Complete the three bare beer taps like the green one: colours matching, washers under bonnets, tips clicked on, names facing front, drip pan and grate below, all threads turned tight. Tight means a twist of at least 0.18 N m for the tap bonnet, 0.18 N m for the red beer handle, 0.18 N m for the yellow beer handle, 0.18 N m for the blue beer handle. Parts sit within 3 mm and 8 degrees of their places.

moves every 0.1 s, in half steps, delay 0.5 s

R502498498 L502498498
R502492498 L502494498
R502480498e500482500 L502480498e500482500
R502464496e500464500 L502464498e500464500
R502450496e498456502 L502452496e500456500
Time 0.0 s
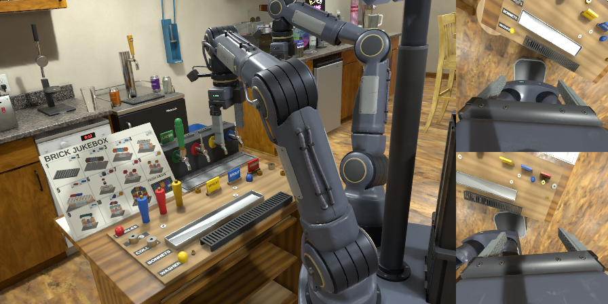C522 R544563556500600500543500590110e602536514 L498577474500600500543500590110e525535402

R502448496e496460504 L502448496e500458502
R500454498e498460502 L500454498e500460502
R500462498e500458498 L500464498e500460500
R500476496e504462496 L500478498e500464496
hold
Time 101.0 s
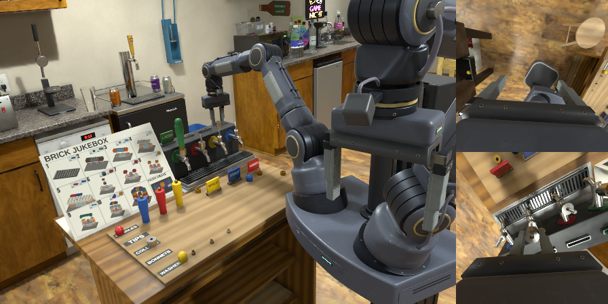C522 R482618624500600500407500463028e532543565 L546562350500600500427500568110e612522388

R502508498
R502510498
R502508500
R502508500
R502508498500500502500
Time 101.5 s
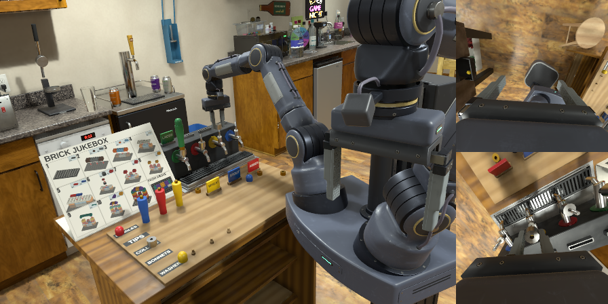C522 R482621624500600500407500463028e531544566 L546562350500600500427500568110e612522388

R502508498500500504500
R502508498498500506500
R502508498496500508500
R502510500496500508500
R504510500496500506500
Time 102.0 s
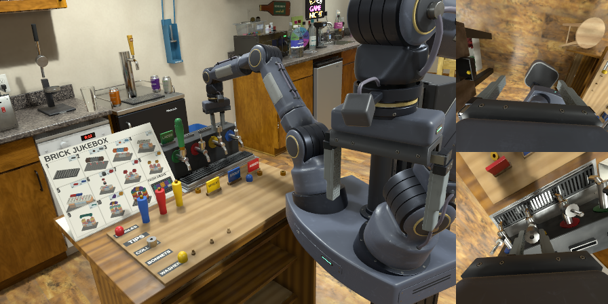C522 R482624624500600500407500463028e531545566 L546562350500600500427500568110e612522388

R502508498498500504500
R502508498
R502508498502500496500
R502508498505500488500
R500508498505500486500
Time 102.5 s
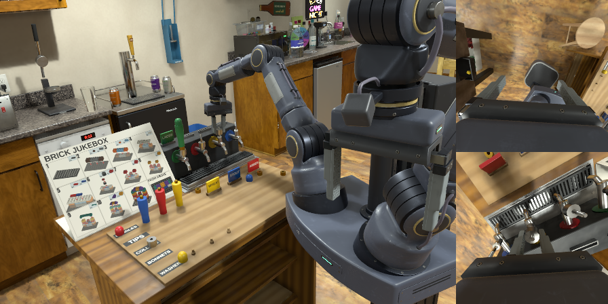C522 R482627624493600497407493463028e533545568 L546562350500600500427500568110e612522388

R500514498
R500498500500500502500
R500498498498500502500
hold
hold
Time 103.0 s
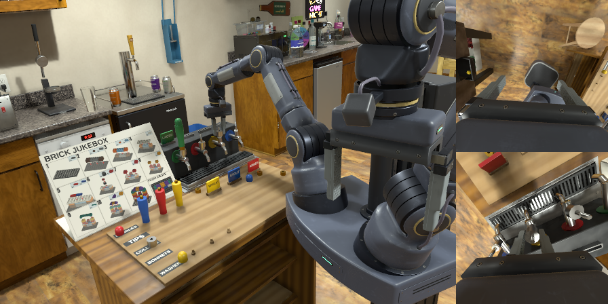C522 R482629624499600500407500463028e531546567 L546562350500600500427500568110e612522388

hold
hold
hold
R502498498500500498500
hold
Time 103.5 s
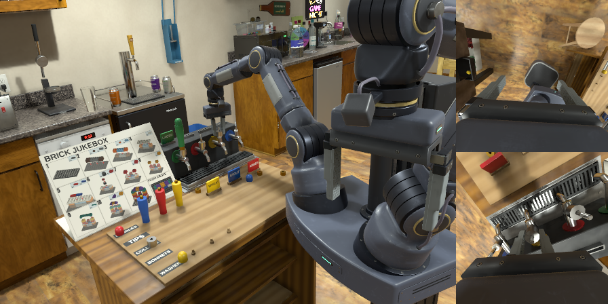C522 R482629624499600500407499463028e531546567 L546562350500600500427500568110e612522388

R502500500
R504500500
R502502498
R502504498
R500506496
R500508496
R500508496
R500508496
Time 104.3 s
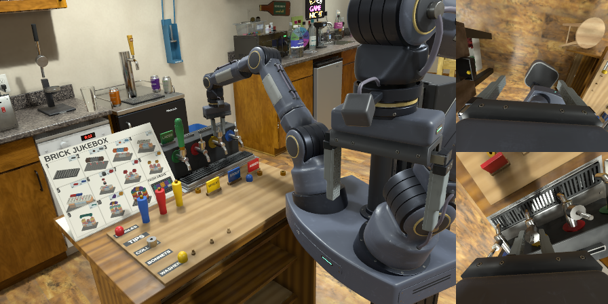C522 R482629624500600500407500463028e531546568 L546562350500600500427500568110e612522388

R500508496
R500508496
hold
hold
R500502496500546502500
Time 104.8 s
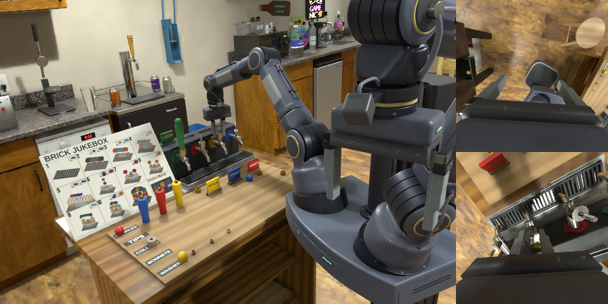C522 R482632624500600500407500463028e530547568 L546562350500600500427500568110e612522388

R500502496500592502500
R498500496500610500500
R498500496500614500500
R498500496500616500500
R498500496500614500500
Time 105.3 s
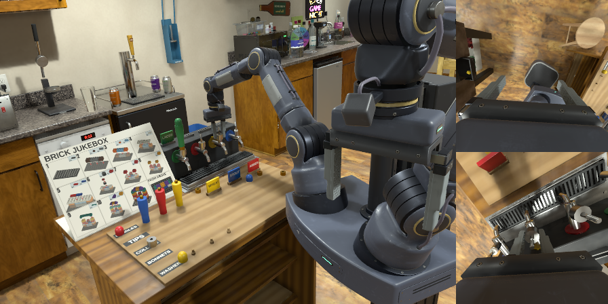C522 R482633624500600500407500463028e530547568 L546562350500600500427500568110e612522388

R498500496500616500500
R498500496500612500500
R498500496500612500500
R498500496500612500500
R498500496500616500500
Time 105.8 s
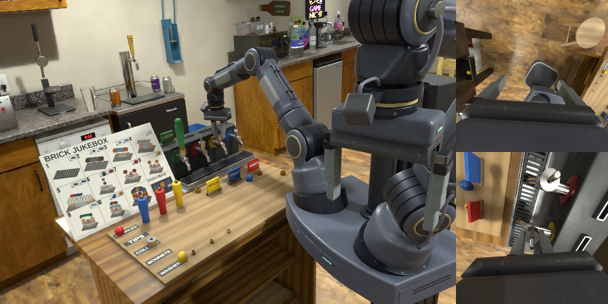C522 R482633624500600500416500554027e527546566 L546562350500600500427500568110e612522388

R498500496500614500500
R498500496500614500500
R498500496500612500500
R498500496500614500500
R498500496500612500500
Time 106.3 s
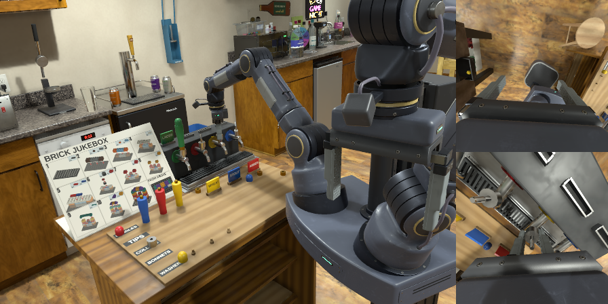C522 R482633624500600500505500600027e522546563 L546562350500600500427500568110e612522388

R498500496500616500500
R498500496500614500500
R498500496500612500500e490502493
R498500496500614500500
R498500496500614500500
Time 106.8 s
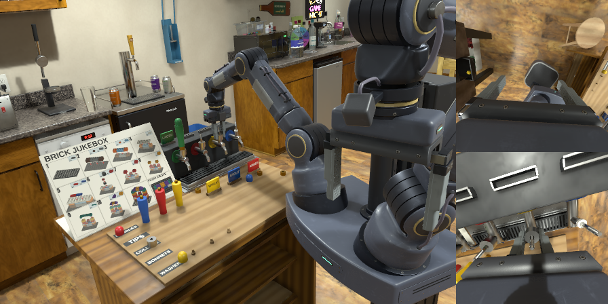C522 R482633624500600500589500546027e518546561 L546562350500600500427500568110e612522388

R498500496500614500500
R498500496500612500500
R498498496500614500500
R500498496500616500500
R500498496500614500500
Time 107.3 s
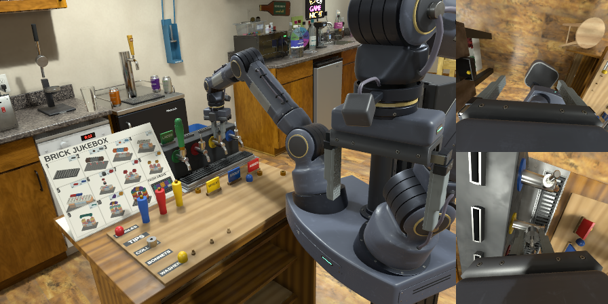C522 R482633624500600500584500446027e515546558 L546562350500600500427500568110e612522388

R500498496500612500500
R498498496500612500500
R498498496500594500500
R498498496500572500512
R498498496500544500500
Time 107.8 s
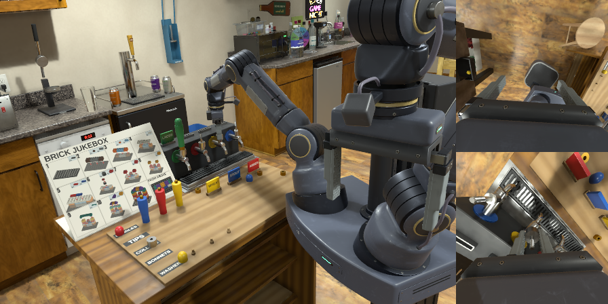C522 R482633624500600500485500401027e509548555 L546562350500600500427500568110e612522388

R498498496500512500500
R498498496500462500500
R500498496500414500500
R504498500500390500500
R504498500500388500500
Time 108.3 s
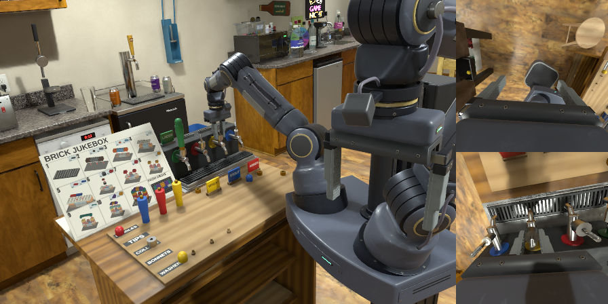C522 R482633624500600500417500444027e506550553 L546562350500600500427500568110e612522388

R502498500500390500500
R502498500500388500500
R502498500500386500500
R502498500500386500500
R502498500500386500500
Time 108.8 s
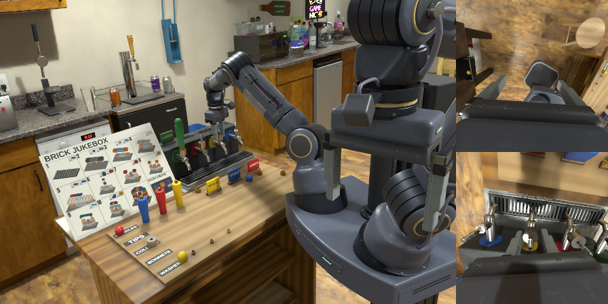C522 R482633623500600500453500412039e508549554 L546562350500600500427500568110e612522388

R502498498500388500500
R502498498500386500500
R502498500500388500500
R502498500500388500500
R502498500500386500500
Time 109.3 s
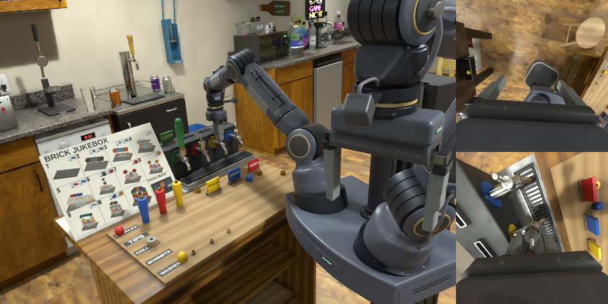C522 R482633624500600500561500421039e513547557 L546562350500600500427500568110e612522388

R502498498500388500500
R502498498500386500500
R502498500500386500500
R502498500500388500500
R502498498500386500500
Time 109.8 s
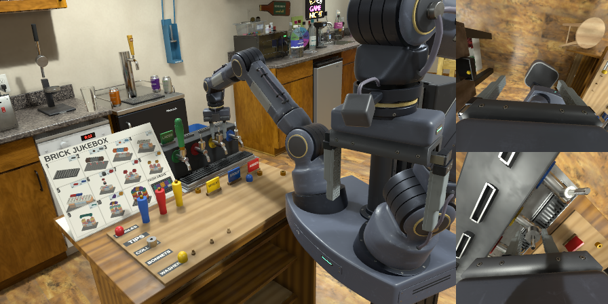C522 R482633624500600501599500513039e517546560 L546562350500600500427500568110e612522388

R502498498500386500500
R502498500500388500500
R502498500500390500500e519502513
R502498498500388500500
R502498500500388500500
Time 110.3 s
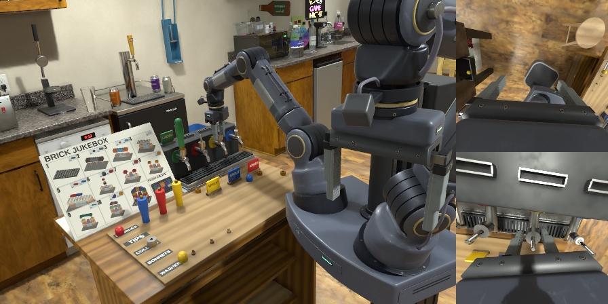C522 R482633624500600500538500592039e521546562 L546562350500600500427500568110e612522388

R502498500500386500500
R502498500500388500500
R502498498502390500500
R502498498502394500481
R502498498500430500500
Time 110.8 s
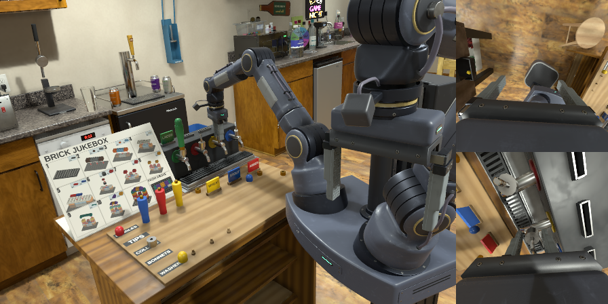C522 R482633624500600500448500585039e525546565 L546562350500600500427500568110e612522388

R502498500498468500500
hold
hold
hold
hold
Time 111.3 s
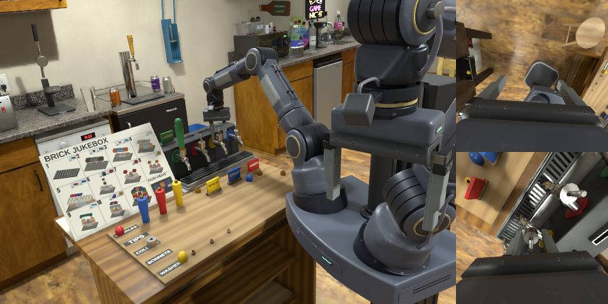C522 R482633624500600500400500492039e529547567 L546562350500600500427500568110e612522388

hold
R498500498502546502500
R498500498502594502500
R498498498500614502500
R498498498500612502500
R500498498500612502500
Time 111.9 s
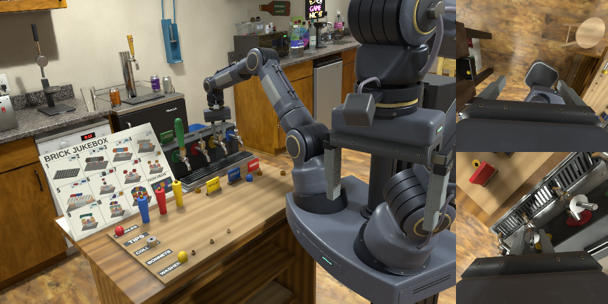C522 R482633624501600500401501485029e529547568 L546562350500600500427500568110e612522388

R500498498500614502500
R500498498500612502500
R500498498500612500500
R500498498500614500500
R500498496502612500500e492498492
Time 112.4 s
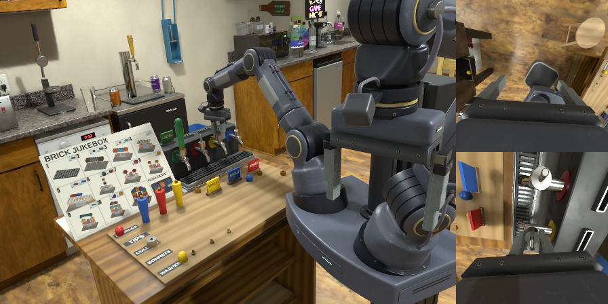C522 R482633624500600500424500565029e526546565 L546562350500600500427500568110e612522388

R500498496502614500500
R500498496500610500500
R500498496500612500500
R500498496500612500500
R500498496500616500500
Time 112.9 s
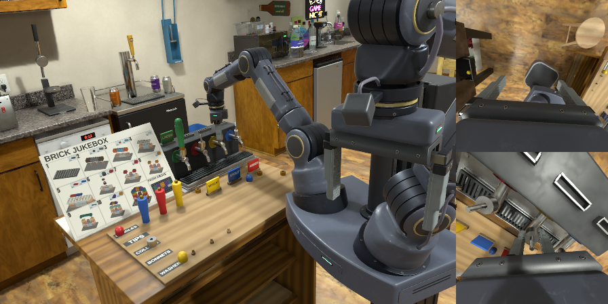C522 R482633624500600500519500598029e522546563 L546562350500600500427500568110e612522388

R500498496500612500500
R500498496500614500500
R498498496500610500500
R498498496500612500500
R498498496500610500500
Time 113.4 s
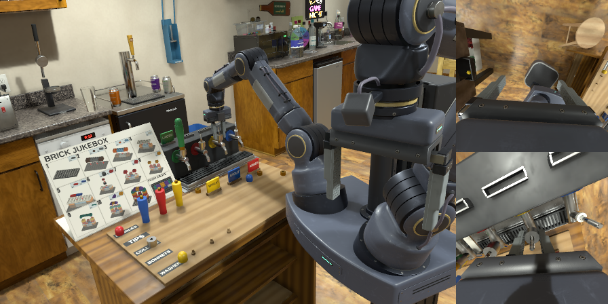C522 R482633624500600500597500524029e518546560 L546562350500600500427500568110e612522388

R498498496500612500500
R498498496500614500500
R498498496500612500500
R498498496500612500500
R498498496500612500500
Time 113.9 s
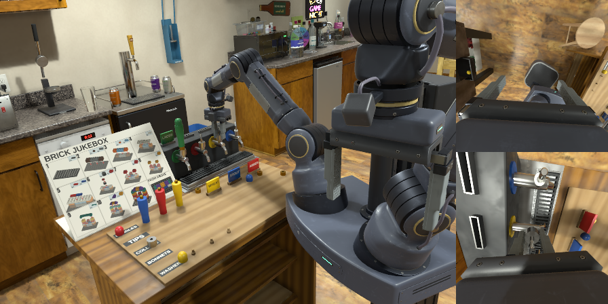C522 R482633624500600500576500435029e514547558 L546562350500600500427500568110e612522388

R498496496500612500500
R498496496500612500500
R498496498500606500510
R498496498500570500500
R498496498502526500500
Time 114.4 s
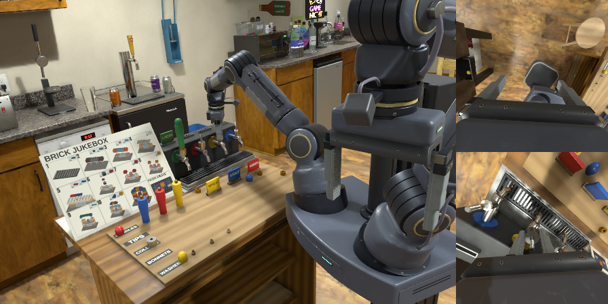C522 R482633624500600500482500402029e510548555 L546562350500600500427500568110e612522388

R498496498502462500500
R498496498500412500500
R502498500500392500500
R504498500500388500500
R504498498500388500500
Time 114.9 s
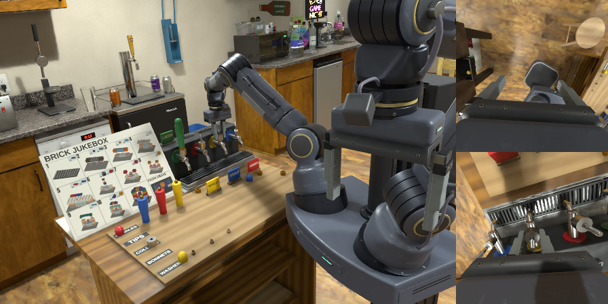C522 R482633624500600500415500447029e505550553 L546562350500600500427500568110e612522388

R502498500500386500500
R502498500500388500500
R502498500500386500500
R504498498500386500500
R502498498500388500500
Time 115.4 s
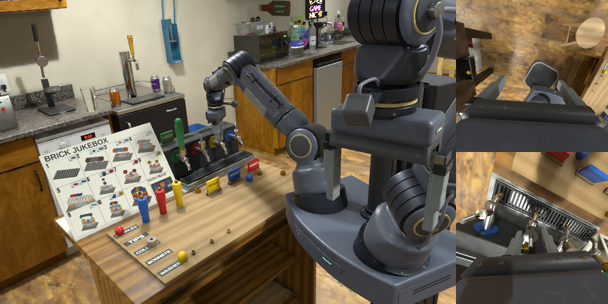C522 R482633623500600500493500400039e509548555 L546562350500600500427500568110e612522388

R502498500500388500500
R502498500500390500500
R502498500500386500500
R502498500500388500500
R502498500500388500500
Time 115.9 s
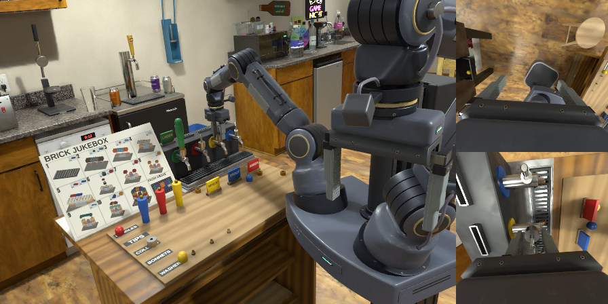C522 R482633623500600500583500444039e514546558 L546562350500600500427500568110e612522388

R502498498500386500500e521498515
R502498498500386500500
R502498500500386500500
R502498498500390500500
R502498498500386500500
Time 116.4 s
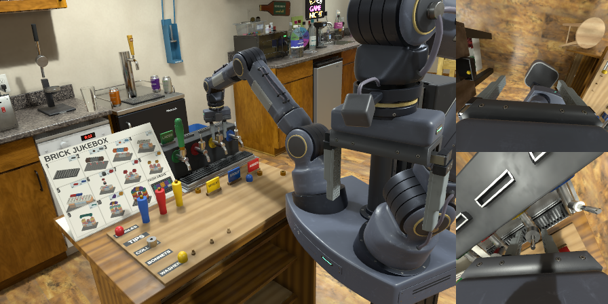C522 R482633624500600500590500543039e518546560 L546562350500600500427500568110e612522388

R502498500500388500500
R502498500500386500500
R502500500500386500500
R502498498500388500500
R502498498500388500500
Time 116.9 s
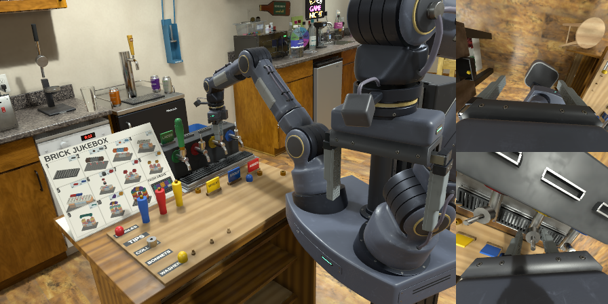C522 R482633624500600500519500598039e522546563 L546562350500600500427500568110e612522388

R502498500500388500500
R502498500500388500500
R502498500500394500481
R502498498500432502500
R502498498500470502500
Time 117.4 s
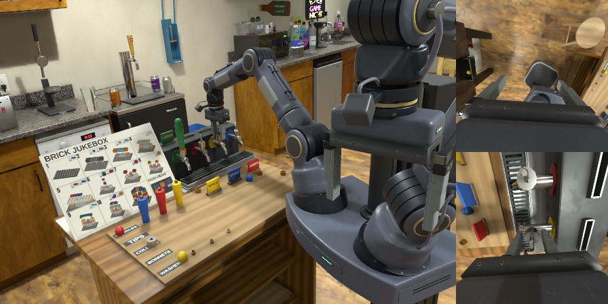C522 R482633624500600500417500556039e526546566 L546562350500600500427500568110e612522388

hold
hold
hold
hold
R498498500500548500500
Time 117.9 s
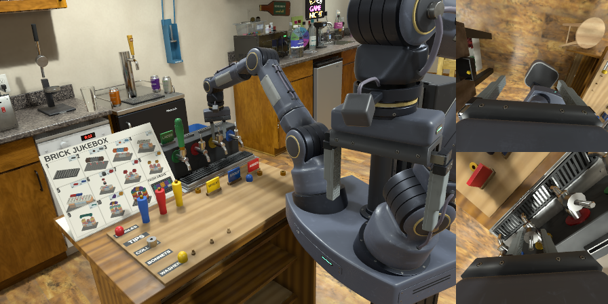C522 R482633624500600500401500486028e529547567 L546562350500600500427500568110e612522388

R498498500500594500500
R498498500500612500500
R498498498502616500500
R500498498502614500500
R500498500500616500500
R500498498500614500500
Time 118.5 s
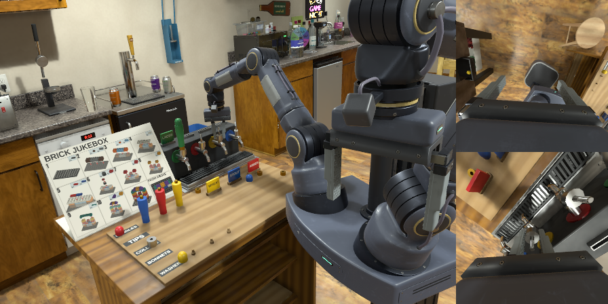C522 R482633624500600500401500517028e528547567 L546562350500600500427500568110e612522388

R502498498500612500500e492498494
R502498498500610502500
R502498498500612500500
R502498496500612500500
R502498496500614500500
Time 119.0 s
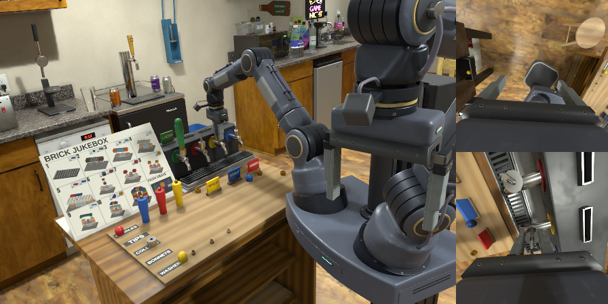C522 R482633624500600500457500590027e524546564 L546562350500600500427500568110e612522388

R502498496500614500500
R502498494500614500500
R502498494500614500500
R500496494500610500500
R500496494500610500500
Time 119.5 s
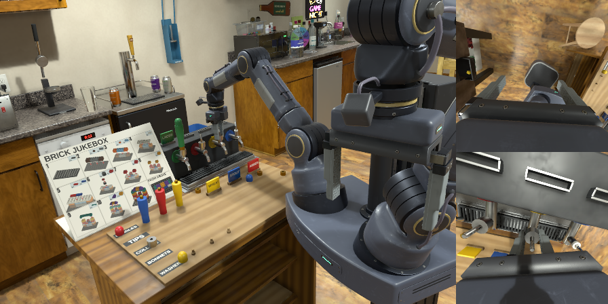C522 R482633624500600500565500576027e520546562 L546562351500600500427500568110e612522388

R500496494500614502500
R498496494500612502500
R498496494500614502500
R496496494500614502500
R496496494500612502500
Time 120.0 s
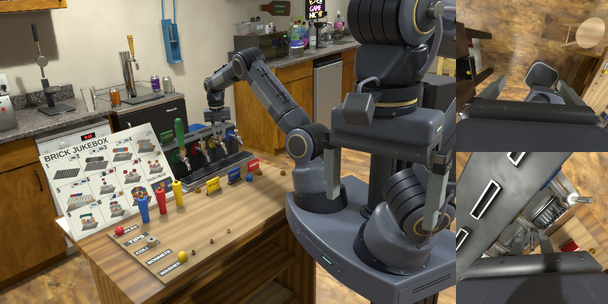C522 R482633624500600500600500492027e517546560 L546562350500600500427500568110e612522388

R496496494500610502500
R496496496500612502500
R496496496500614502500
R496496496502612502500
R496496498502610502500
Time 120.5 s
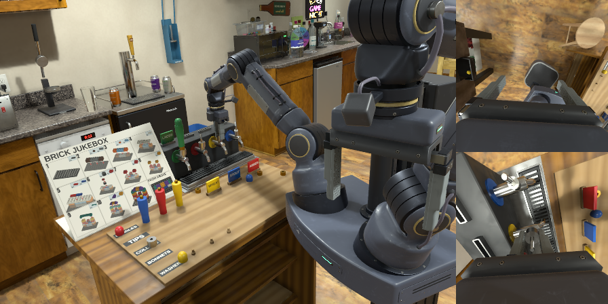C522 R483633624501600500533500406027e511547556 L546562350500600500427500568110e612522388

R496496498500608500512
R496496498500572500500
R496496498502522502500
R496496500502462502500
R496496500500414500500
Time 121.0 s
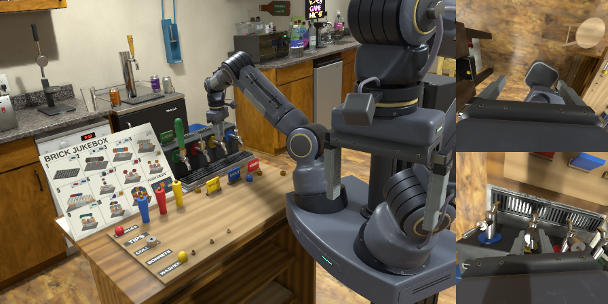C522 R483633624500600500436500423027e507549554 L546562350500600500427500568110e612522388

R502498500500392500500
R504498500500388500500
R504498498500386500500
R502498500500388500500
R502498500500388502500
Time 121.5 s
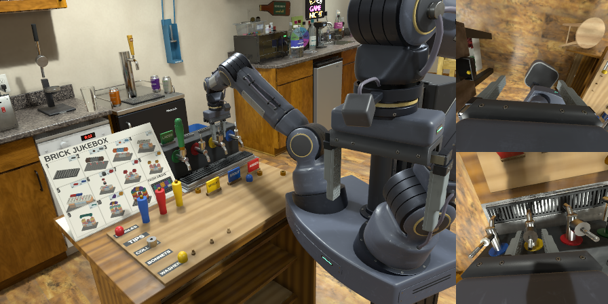C522 R482633624500600500428500431039e505550553 L546562350500600500427500568110e612522388

R502498500500390502500e525492513
R504498498500390500500
R502498498500394500477
R502498498500430500500
R502498500500470500500
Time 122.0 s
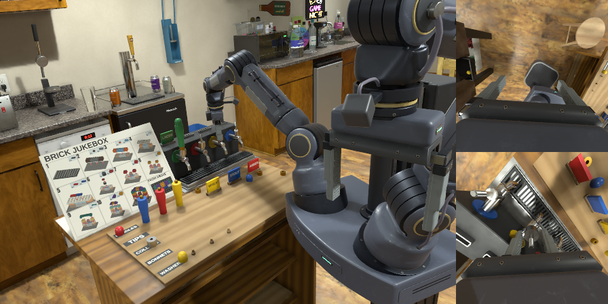C522 R482633624500600500533500406039e511547556 L546562350500600500427500568110e612522388

hold
R502498500500498500500
hold
hold
hold
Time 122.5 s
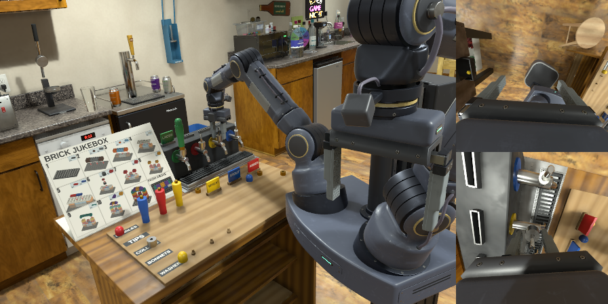C522 R482633624500600500587500451037e515546558 L546562350500600500427500568110e612522388

hold
R500498500500534500500
R500498500500568500500
R500498500500580500500
R500498500500578500500
R502498498500560500500
R502498498500540500500
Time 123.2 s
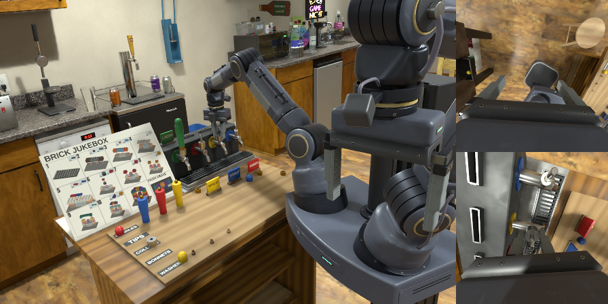C522 R482633624500600500583500444029e514547558 L546562350500600500427500568110e612522388

R502498498500530500500
R502498498500528500500
R502498498500528500500
R502498498500528500500
R502498498500528500500
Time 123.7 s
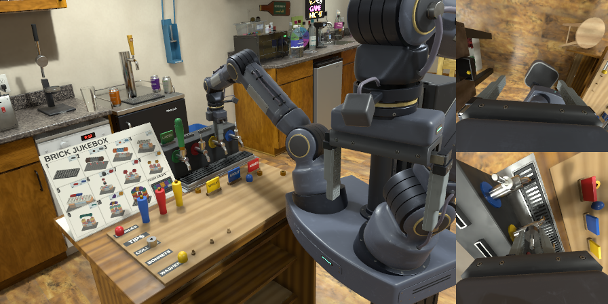C522 R482633624500600500539500408029e512547557 L546562350500600500427500568110e612522388

R502498498500530500500
R502498498500530500500
R502498498500528500500
R502498498500500500500
hold
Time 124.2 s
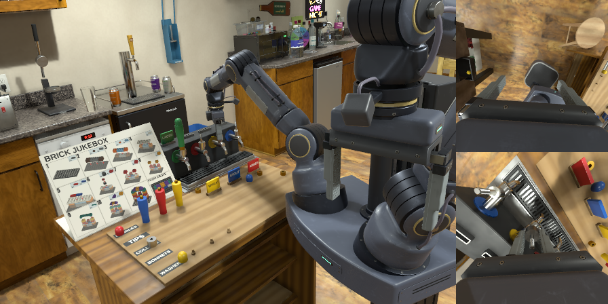C522 R482633624500600500515500401029e511548556 L546562350500600500427500568110e612522388

hold
hold
hold
R502498498500498500515
hold
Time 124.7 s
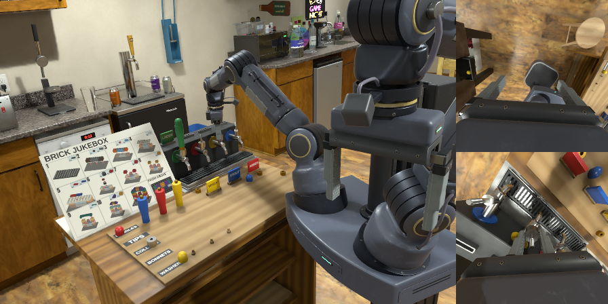C522 R482633624500600500501500400029e510548556 L546562350500600500427500568110e612522388

hold
hold
hold
hold
hold
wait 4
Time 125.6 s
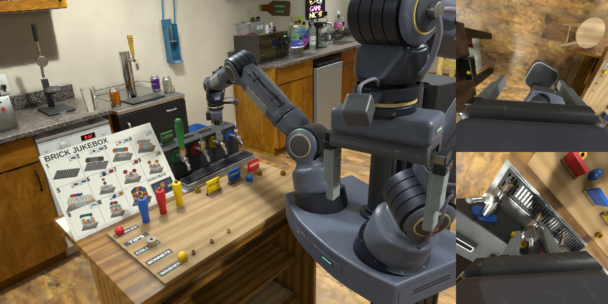C522 R482633624500600500502500400044e510548556 L546562350500600500427500568110e612522388

R504498502
hold
R502498500
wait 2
R502480498500496500500
R502452498500492500500
R499418490500484502500
